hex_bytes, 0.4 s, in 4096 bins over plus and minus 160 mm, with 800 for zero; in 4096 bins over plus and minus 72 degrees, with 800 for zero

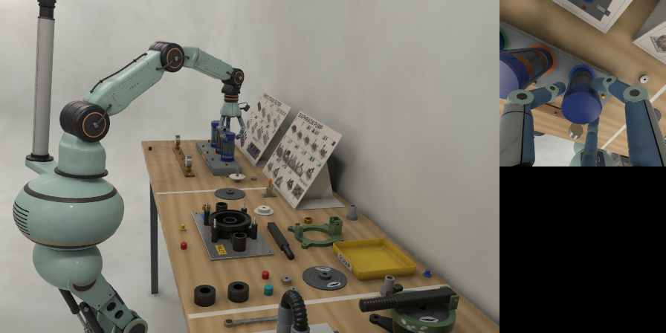R -60 501 2004, 0 100 0, 20 0 -98, 58, tips 0 -38 146, 32 4 144, -21 35 144. Base. Camera 641, 2 30 95, 100 -5 0

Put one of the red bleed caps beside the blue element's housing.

80380A7E58008008008F480085980978C83180A7FC74F808800800800
